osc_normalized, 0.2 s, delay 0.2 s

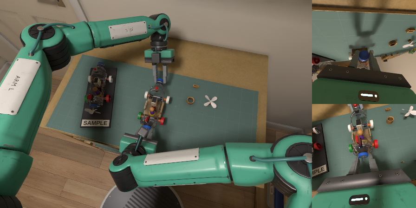R 396 189 71, 66 25 -71, 35 -94 0, 27. L 606 269 69, -54 -43 -72, 34 -90 27, 29. Base. Camera 306 61 700, 29 24 -93, 58 -82 -3

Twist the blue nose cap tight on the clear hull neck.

[0.000, 0.000, 0.000, 0.000, 0.000, 0.000, 0.99, 0.001, 0.005, -0.003, -0.330, -0.122, -0.003, 0.64, 0.000, 0.000, 0.000]
